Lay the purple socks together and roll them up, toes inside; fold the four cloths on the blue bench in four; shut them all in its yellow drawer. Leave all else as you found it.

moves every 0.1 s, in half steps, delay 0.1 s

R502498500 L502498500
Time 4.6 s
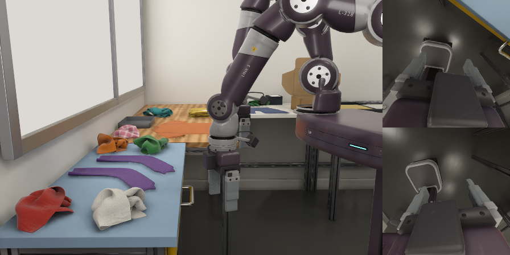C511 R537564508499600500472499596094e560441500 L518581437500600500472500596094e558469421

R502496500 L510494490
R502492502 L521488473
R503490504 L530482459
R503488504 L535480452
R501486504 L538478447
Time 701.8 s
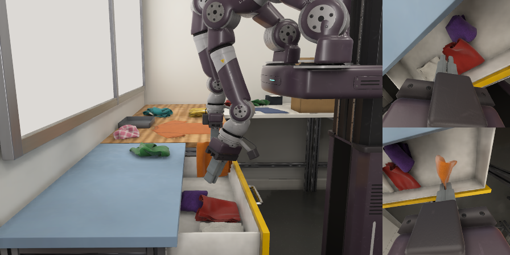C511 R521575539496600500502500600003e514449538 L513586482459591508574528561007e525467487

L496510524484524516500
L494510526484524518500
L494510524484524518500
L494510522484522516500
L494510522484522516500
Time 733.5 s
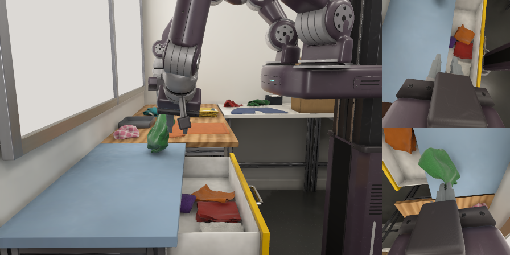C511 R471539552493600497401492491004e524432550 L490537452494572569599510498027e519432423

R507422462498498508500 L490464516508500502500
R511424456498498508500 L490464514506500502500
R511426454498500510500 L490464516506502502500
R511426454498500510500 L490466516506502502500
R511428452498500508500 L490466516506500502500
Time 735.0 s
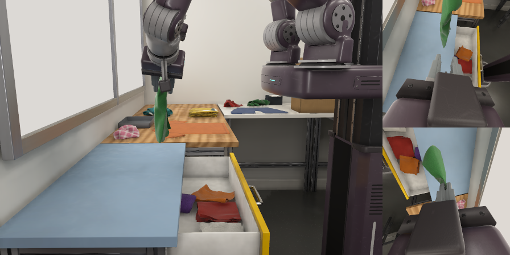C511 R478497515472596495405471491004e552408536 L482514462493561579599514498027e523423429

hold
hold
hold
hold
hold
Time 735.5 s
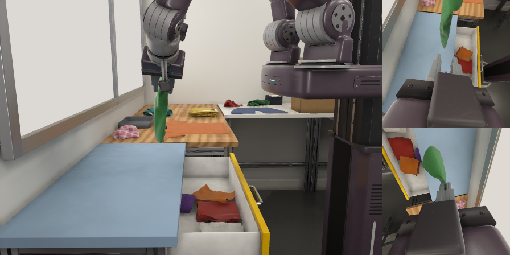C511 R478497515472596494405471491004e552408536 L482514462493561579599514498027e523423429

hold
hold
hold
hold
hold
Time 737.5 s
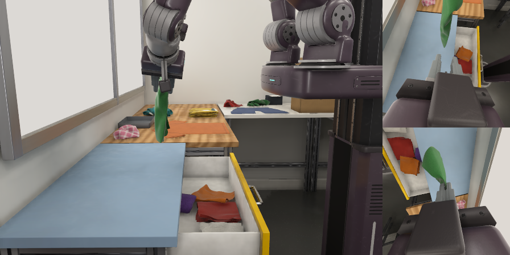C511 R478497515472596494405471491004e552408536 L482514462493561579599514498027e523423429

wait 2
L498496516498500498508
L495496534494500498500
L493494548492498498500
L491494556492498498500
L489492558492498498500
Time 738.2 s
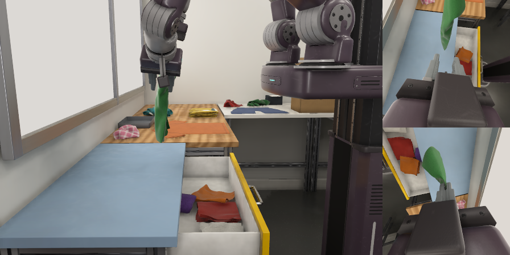C511 R478497515472596494405471491004e552408536 L480513471494565576599512498035e523420436

L489492558492500498500
L491496558494500498500
L491502556494498498500
L495512556
L497520554
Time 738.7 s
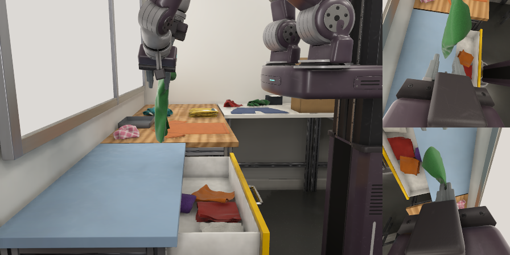C511 R478497515472596494405471491004e552408536 L477514487494569572599510498035e522420447

L501528552
L503530550
L503524540
L502516526
L502508512
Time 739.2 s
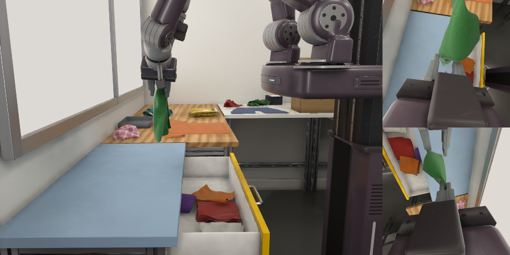C511 R477497515472596494405471491004e552408536 L477521499495569572600510498035e519424454

hold
L502498500
hold
hold
hold
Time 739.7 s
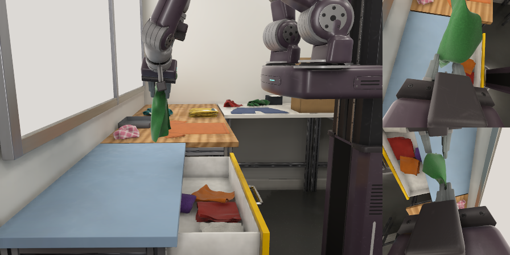C511 R478497515472596494405471491004e552408536 L477521499494569572599510498035e518424455

hold
hold
hold
hold
hold
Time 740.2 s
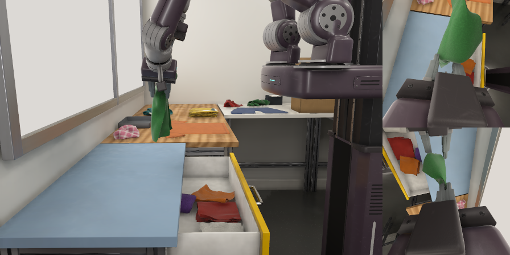C511 R478497515472596494405471491004e552408536 L477521499494569572599510498035e518424455

hold
hold
hold
hold
hold
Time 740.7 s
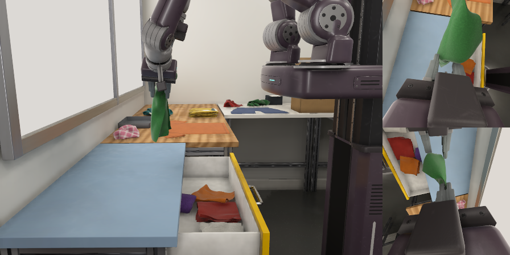C511 R478497515472596494405471491004e552408536 L477521499494569572599510498035e518424455

hold
hold
hold
hold
hold
hold
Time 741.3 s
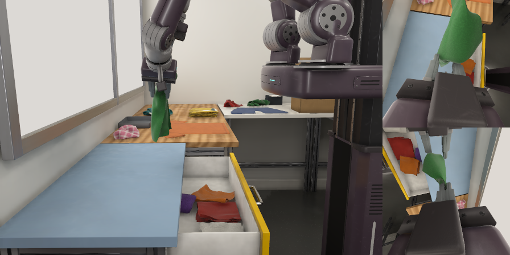C511 R478497515472596494405471491004e552408536 L477521499494569572599510498035e518424455

L504494496498500500540
L506488492498500500540
L508484488500500500540
L510482488500500502517
L510482492
L510482500
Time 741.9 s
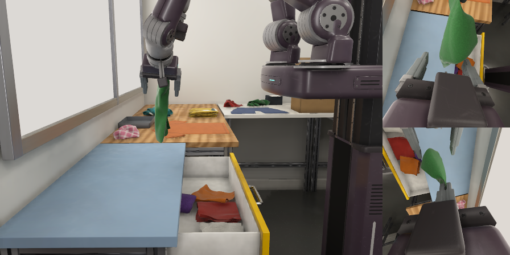C511 R478497515472596494405471491004e552408536 L478518497493570572599511499084e521421453

L508488512
L508492520
R502498502 L506496520
L504498514
hold
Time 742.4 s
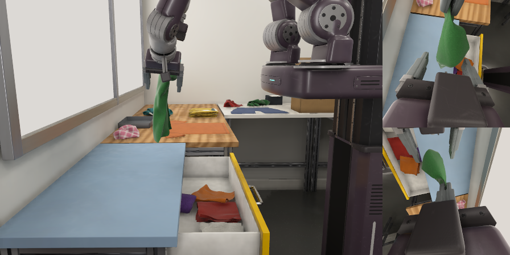C511 R478497515472596494405471491004e552408536 L479516500494570571599511498084e523419455

hold
hold
hold
hold
hold
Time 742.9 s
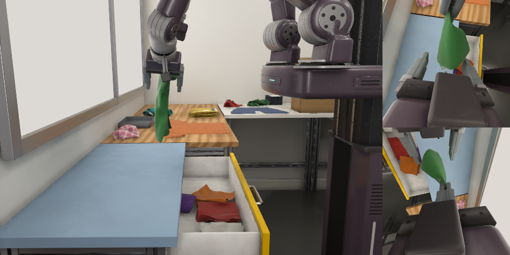C511 R478497515472596494405471491004e552408536 L479516501494570572599511498084e523419455

hold
hold
hold
hold
hold
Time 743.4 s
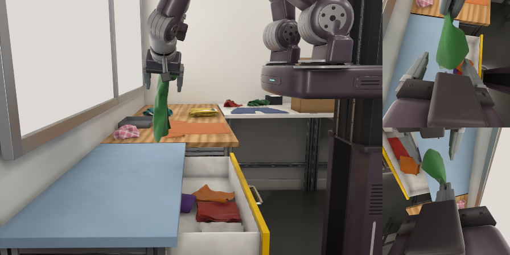C511 R478497515472596494405471491004e552408536 L479516501494570572599511498084e523419455

hold
L504498500500500500460
L504498500500500500460
L502498500500500500460
L502498500500500500475
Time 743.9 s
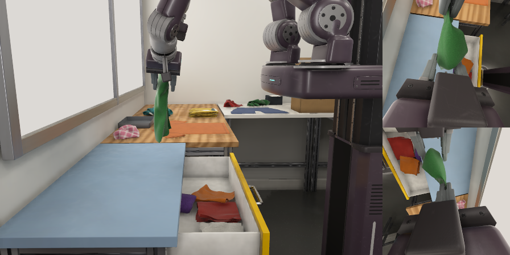C511 R478497515472596494405471491004e552408536 L480516501494570572599511498030e523419455

hold
hold
hold
hold
hold
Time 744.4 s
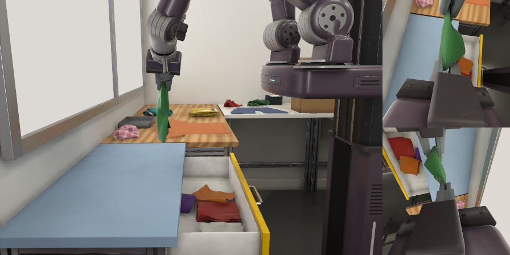C511 R478497515472596494405471491004e552408536 L480516501494570572599511498018e523419455

hold
hold
hold
hold
hold
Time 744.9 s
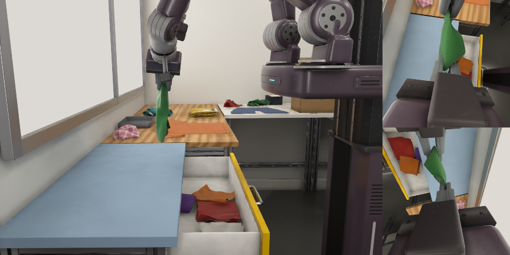C511 R478497515472596494405471491004e552408536 L480516501494570572599511498018e523419455

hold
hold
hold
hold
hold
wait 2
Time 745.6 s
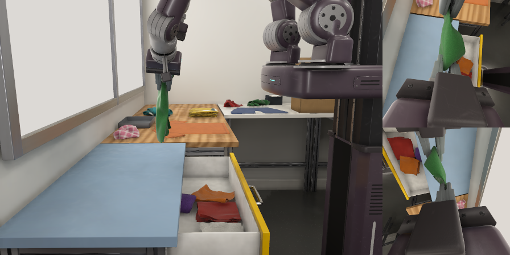C511 R478497515472596494405471491004e552408536 L480516501494570572599511498018e523419455

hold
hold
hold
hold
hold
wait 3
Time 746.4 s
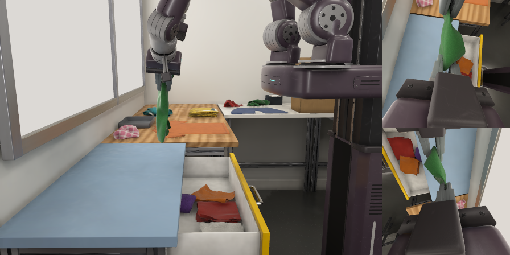C511 R478497515472596494405471491004e552408536 L480516501494570572599511498018e523419455

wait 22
L498496504
L494492508502500500500
L494488506
L496484502
L498480500
L500478498
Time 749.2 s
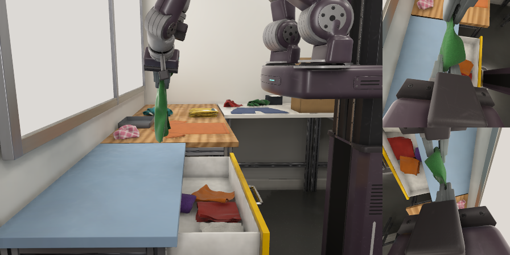C511 R477497515472596494405471491004e552408536 L478513502494569572599510499018e524418456

L502478496
L502478496498500502500
L500478494498502504500
L502480494498502504500
L502480494500500504500
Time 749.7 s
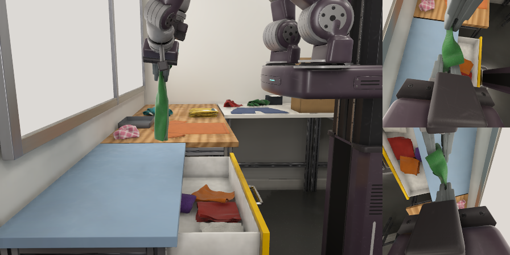C511 R478497515472596494405471491004e552408536 L478508500493570572599512498018e526416455

L502482496500500504500
L502484496498500504500
L500488498
hold
L502498500
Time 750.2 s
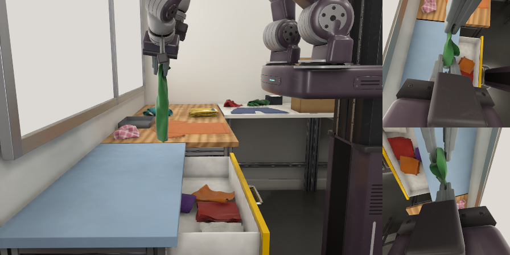C511 R478497515472596494405471491004e552408536 L477504499491570571599515498018e529413454

hold
hold
hold
hold
hold
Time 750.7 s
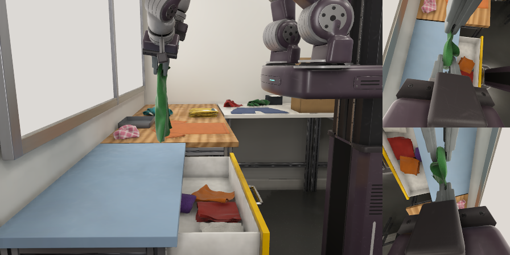C511 R478497515472596494405471491004e552408536 L477504499491570571599515498018e529413454

hold
hold
hold
hold
hold
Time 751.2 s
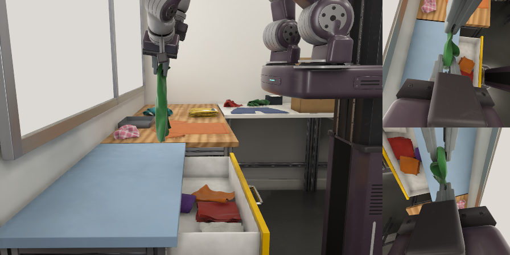C511 R478497515472596494405471491004e552408536 L477504499491570571599515498018e529413454

hold
hold
hold
hold
L502494500500500502492
L502490498
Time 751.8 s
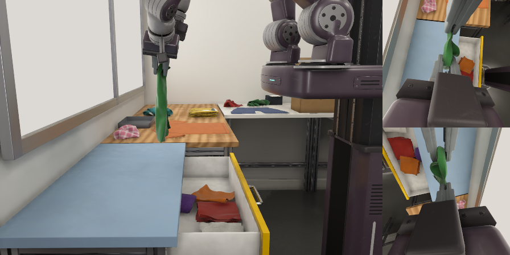C511 R478497515472596494405471491004e552408536 L477504499490570571599516498011e530413454

L502486496500498502497
L502482496
L502484498500500502500
L502490500500500502500
L502494500
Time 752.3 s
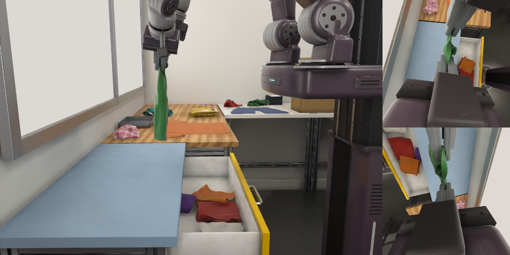C511 R478497515472596494405471491004e552408536 L477500498489570571598517499008e532411454

hold
L502498500500500500505
hold
hold
L502498500500500500497
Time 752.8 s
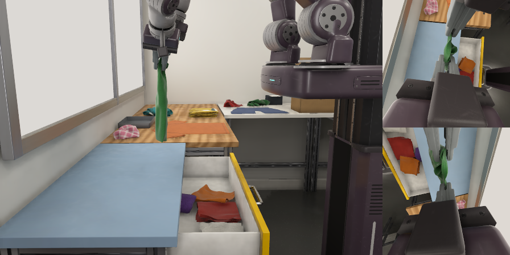C511 R478497515472596494405471491004e552408536 L477500498489570571598517499013e532411454

hold
hold
L502498500500500500497
hold
hold
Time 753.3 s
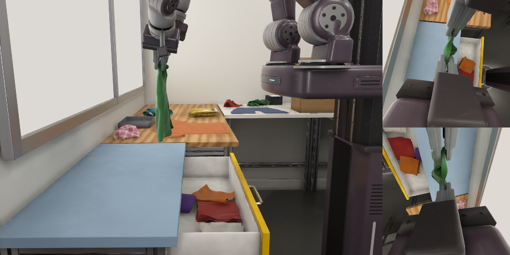C511 R478497515472596494405471491004e552408536 L477500498489570571599517499009e532411454

hold
hold
hold
L504500500500500502504
hold
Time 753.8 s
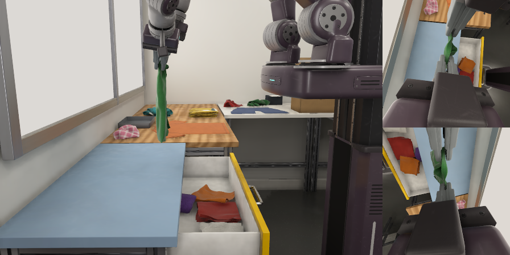C511 R478497515472596494405471491004e552408536 L477500498488570571598518499013e532411454

L502498500500500500497
hold
hold
hold
hold
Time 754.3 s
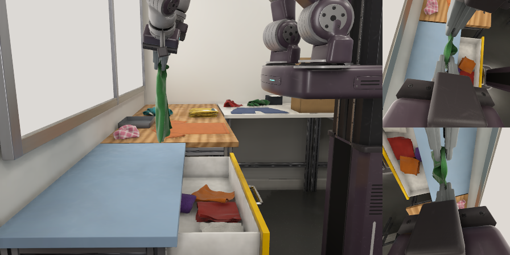C511 R478497515472596494405471491004e552408536 L477500498488570571598517499011e532411454

hold
hold
hold
hold
hold
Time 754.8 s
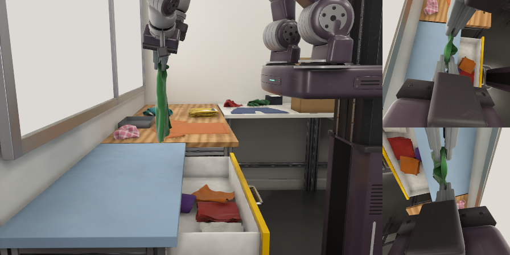C511 R478497515472596494405471491004e552408536 L477500498488570571598517499011e532411454

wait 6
L502498502500500500497
L502498502500500500497
hold
L504498500500500500497
hold
L502498500500500500497
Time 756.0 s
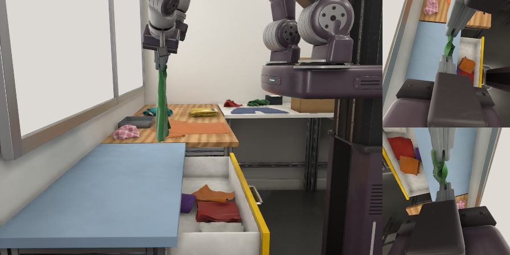C511 R478497515472596494405471491004e552408536 L477500498489570571598517499003e532411454

hold
hold
L502498500500500500504
hold
hold
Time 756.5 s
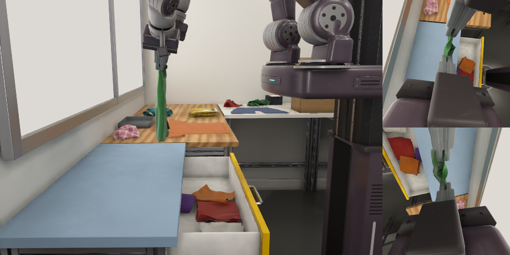C511 R478497515472596494405471491004e552408536 L477500498489570571599517499003e532411454

hold
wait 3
L502498496498500502500
L502498492496500504500
L502496488496500504500
L502496486496500504500
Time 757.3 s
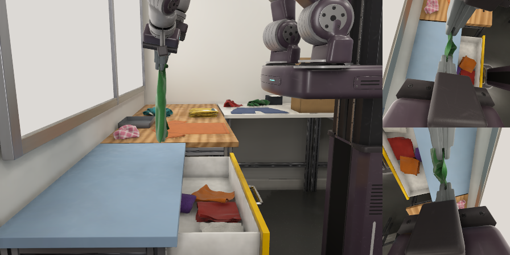C511 R478497515472596494405471491004e552408536 L477500497487571569598519498003e533410453

L502498488494500504500
L502498490
hold
hold
hold
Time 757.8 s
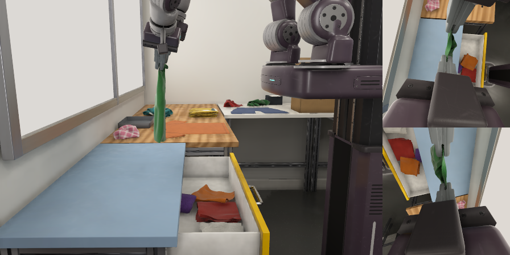C511 R477497514471596493405471491004e552408536 L477500496486572568598521498003e534409453

hold
hold
hold
hold
R492506506502500502500 L492504498498498502500
R480512508 L480512500
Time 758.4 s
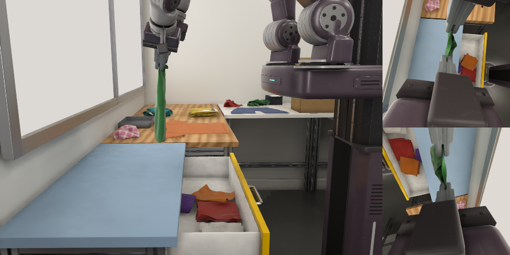C511 R477497514471596493405471491004e552408536 L477500496486572568598521498003e534409453

R470518511502502504500 L468518503498500504500
R462522513 L460520505
R460524513500502504500 L460522507498498504500
R460524511500504506500 L460522507498498504500
R462524511 L462522507498498504500
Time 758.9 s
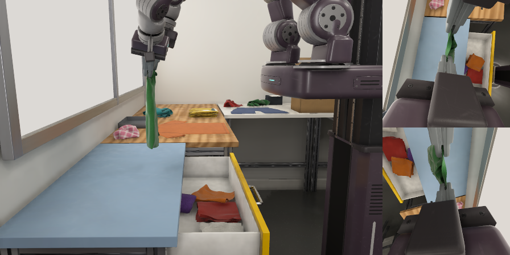C511 R468503516469595493405469492004e545412535 L467506498484573567597523498003e527415455

R462522511500502506500 L460522507498498506500
R460522511500502506500 L460522507
R458524511500502506500 L460522509498500504500
R458524509 L460522509498498504500
R462522509500502506500 L462522507500498504500
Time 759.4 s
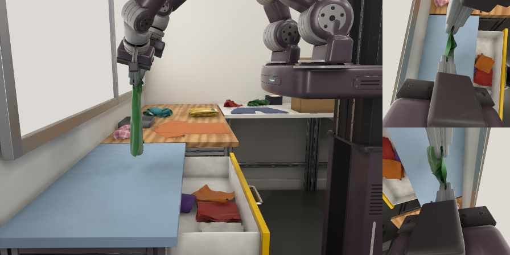C511 R455510519465594494407465494004e534420535 L455513500481573566596526498003e518425457

R470516509 L470516507500498504500
R480510506 L480510504
R492504502 L490504502
hold
R502498500
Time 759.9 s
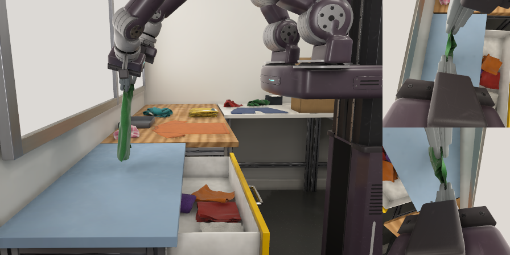C511 R450513520463593494407463494004e530424535 L449516502480573565596528499003e515430457

hold
hold
hold
hold
hold
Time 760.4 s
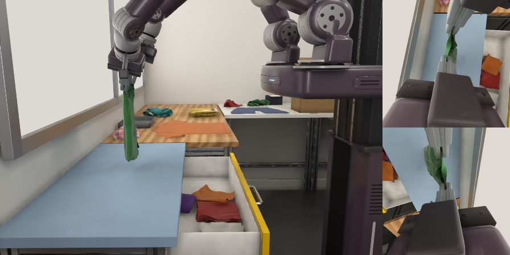C511 R450513520463593494407463494004e530424535 L449516502480573565596528499003e515430457

hold
hold
hold
hold
hold
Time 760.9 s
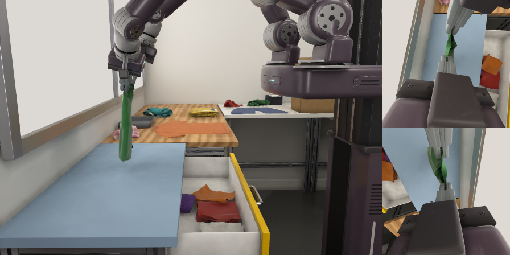C511 R450513520463593494407463494004e530424535 L449516502480573565596528499003e515430457

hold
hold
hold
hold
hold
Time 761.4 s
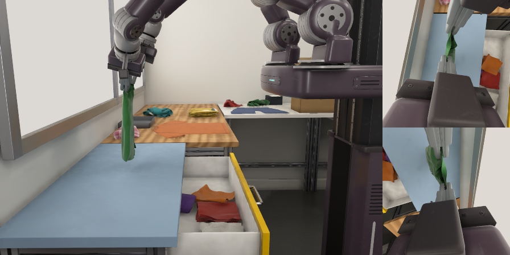C511 R450513520463593494407463494004e530424535 L449516502480573565596528499003e515430457

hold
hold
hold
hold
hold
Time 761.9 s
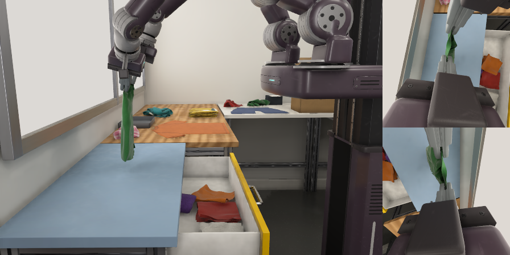C511 R450513520463593494407463494004e530424535 L449516502480573565596528499003e515430457

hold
R500510500 L500510500
R498522498 L498524500500502500500
R506532498 L502536498
R518536498500500500500 L512540498
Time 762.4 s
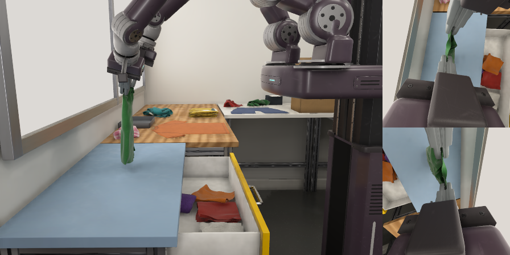C511 R450518519464593494407463494004e528426534 L449521501481573566596527498003e512433458

R532530499500500498500 L528534499500500500500
R542524499500500496500 L540528499500500498500
R546522499500500496500 L544524499
R544526501500500494500 L544526501
R540530501500500492500 L542530501500500498500
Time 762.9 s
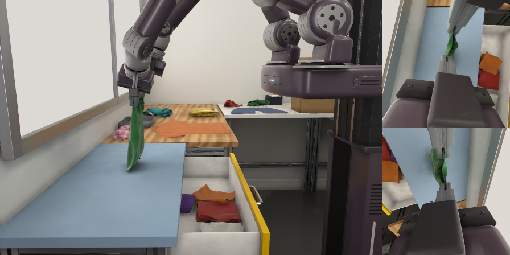C511 R460526519467594494406466494004e530426534 L458530501481573566596527498003e512434458

R538530499500500494500 L540532499
R538530499500500494500 L538532499500502498500
R540532499500500494500 L540532499
R540530499500500494500 L542530499500500498500
R540530499500500494500 L542530499
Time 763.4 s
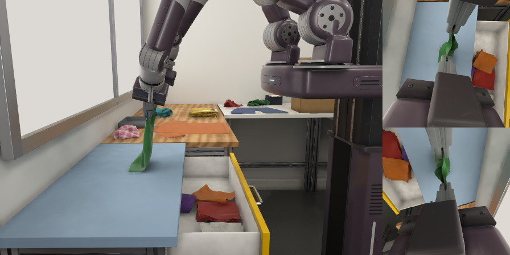C511 R470535519472596494404472494004e531427533 L469539501483573566597525498003e512436458

R540530499500500494500 L542532499500500496500
R540530499500500494500 L540532499500500496500
R540528501500500494500 L542532499500500496500
R540528501500500494500 L542530499500500496500
R540528499500500494500 L542530499500500496500
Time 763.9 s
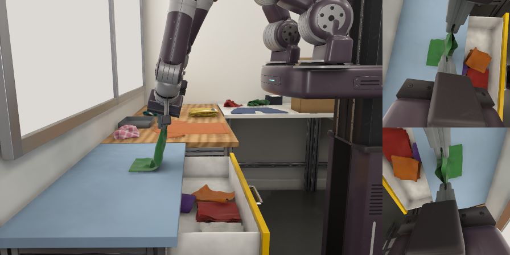C511 R479543519477597494403477494004e531429532 L478547501485574566598522498003e510439459

R540528499500500494500 L540530499500500496500
R540530499500500494500 L540530499
R538528499500500496500 L540528499500500496500
R532522499500500496500 L532522499
R522514500 L522516500
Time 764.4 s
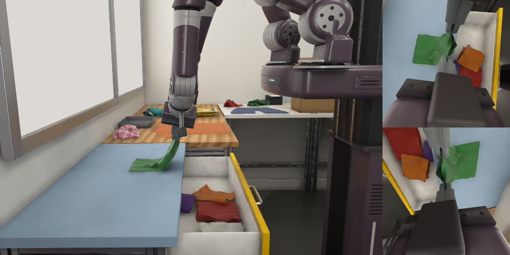C511 R489551518482598494402481495004e530433531 L489556501488574566598518498003e509445460

R514506502500500498500 L512508500
Le490498504
R502498500 L502498500
Le492498504
hold
